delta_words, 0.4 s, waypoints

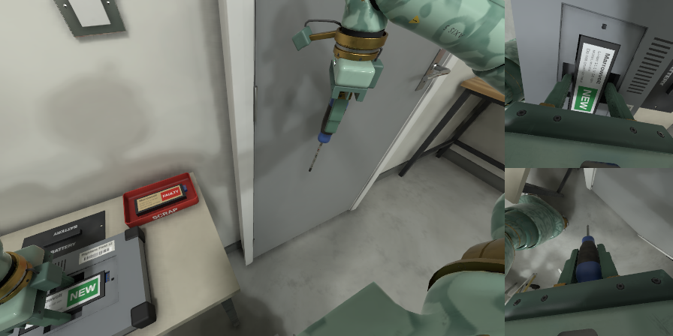R 156 230 344, -1 100 1, 22 0 98, 29. L -364 459 84, 1 100 1, -44 0 90, 58. Base. Camera 504, 0 73 68, 100 0 0

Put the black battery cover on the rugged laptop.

R right 0 close 29 L left 34 up 30 away 37 tipaway 0 B500500500
